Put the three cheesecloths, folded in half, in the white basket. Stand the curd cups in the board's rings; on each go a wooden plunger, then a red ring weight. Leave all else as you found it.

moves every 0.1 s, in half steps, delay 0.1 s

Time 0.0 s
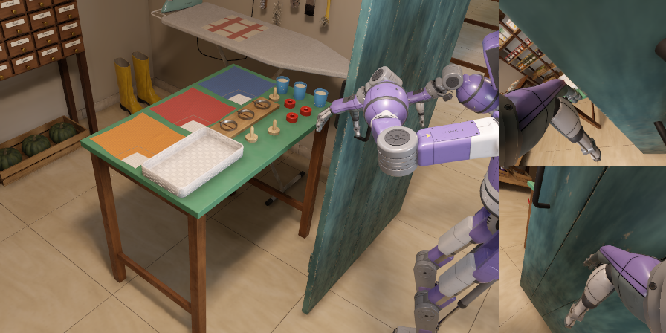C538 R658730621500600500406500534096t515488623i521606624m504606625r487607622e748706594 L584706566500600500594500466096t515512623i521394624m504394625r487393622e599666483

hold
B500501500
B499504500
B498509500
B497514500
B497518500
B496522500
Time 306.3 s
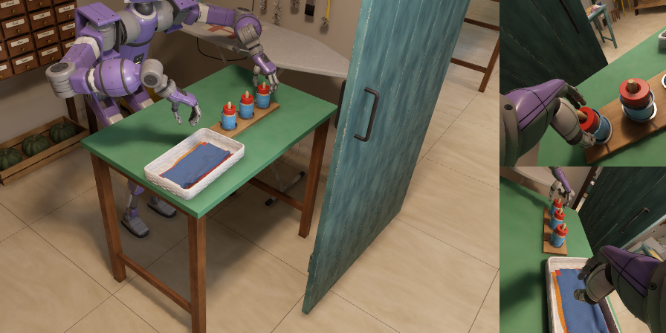C538 R459726604500600500596500528021t515529624i521564625m504565625r487565622e364690599 L531739691500600499420501560062t515492624i524415625m506415626r490460566e506702781

R486488502500502500500t500485500i500515500m500514500r500515500 L500460497t500514500i500486500m500486500
R482486501t500483500i500517500m500517500r500516500 L498454499t501516499i500488500m500483500
R479484502501502498500t500482500i500517500m500518500r500517500 L499454502501498498500t501512498i500492499
R478482503502502497500t500482500i500517500m500518500r500518500 L500456507i500494499
R476482502502504494500t500482500i500517500m500517500r500518499 L497460518498496496500
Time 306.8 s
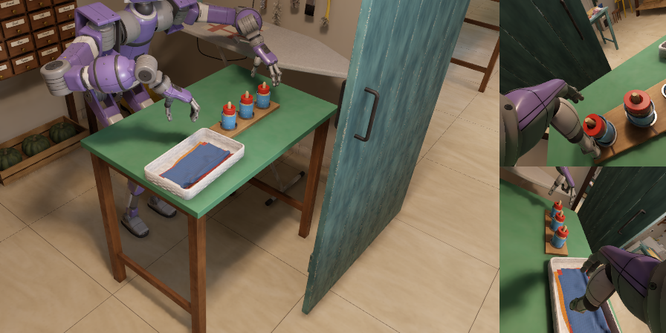C538 R455723604501600500596499526066t515507625i521588626m504588625r487588622e360688599 L531728691501600500420501559096t515511623i524398625m506395626r490460566e507700779

R472482504501504491500t500484498i500513499m500515500r500515499 L496464532496496495500i500497499
R471482506503504490500i500509498m500510500r500510499 L493468540496496495500
R472484504503506492500r500505500 L492470541495494494500
R473486503503506492500 L492476541495494494500
R475486504503504492500 L491480543496496492500
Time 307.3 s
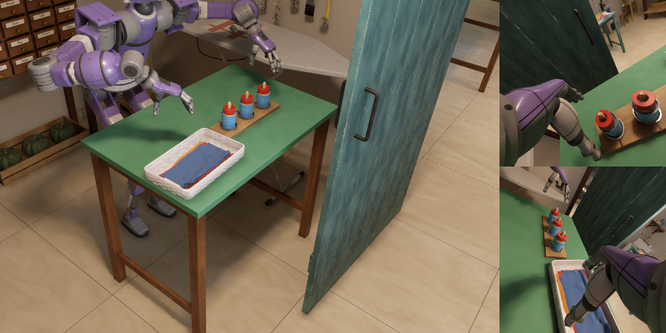C538 R448718605508600502597492522096t515488623i521602626m504606625r487607621e350687602 L530719700506600496417508556096t515512623i524398625m506394626r490460566e505695787

R472486504500504493500 L490482545496496492500
R474488506500506493500 L490482545495494494500
R475490504502506494500 L490486545496494495500
R479490502502504494500 L490490540496496495500
R483492500 L492494534498498496500
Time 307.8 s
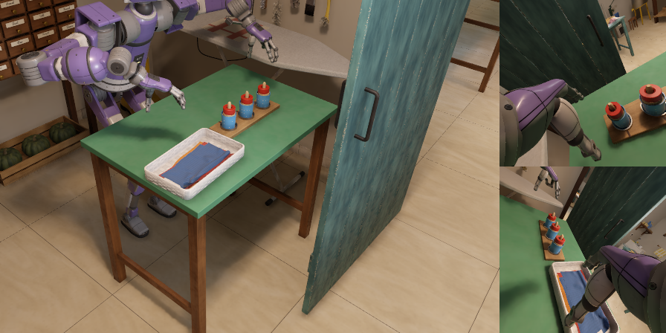C538 R441715606515599502597485517096t515488623i521602625m504606625r487607622e340685606 L527714712513599492416515551096t516512623i523398625m506394626r490460566e496686801

R487496501502502497500 L494498525498498496500
hold
L500500503
hold
L500500500
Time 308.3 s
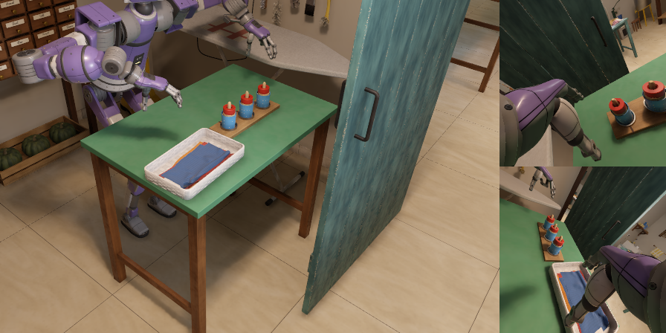C538 R439714607517598503597482516096t515488623i521602625m504606625r487607622e336684608 L526714716515598491415518550096t516512623i523398625m506394626r490460566e490680808

hold
hold
hold
hold
hold
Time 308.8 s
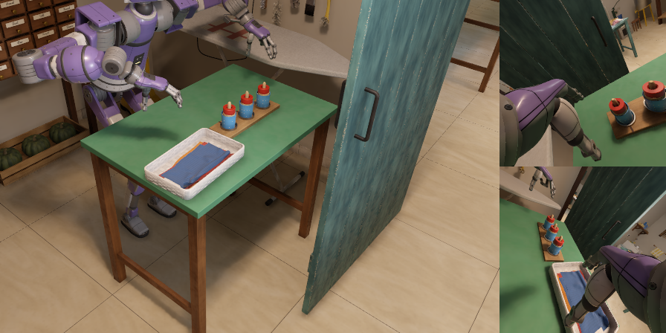C538 R439714607517598503597483516096t515488623i521602625m504606625r487607622e336684608 L526714716515598491415518550096t516512623i523398625m506394626r490460566e490680808

hold
hold
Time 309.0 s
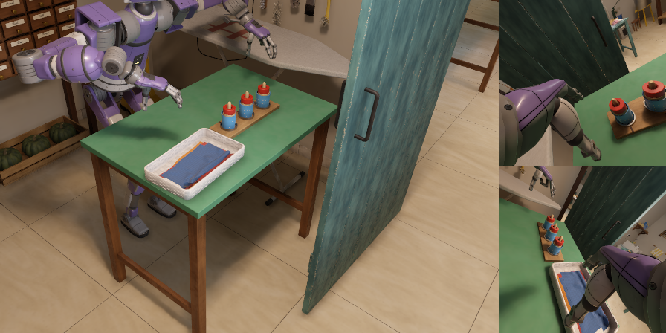C538 R439714607517598503597483516096t515488623i521602625m504606625r487607622e336684608 L526714716515598491415518550096t516512623i523398625m506394626r490460566e490680808

hold
hold
hold
hold
hold
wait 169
done
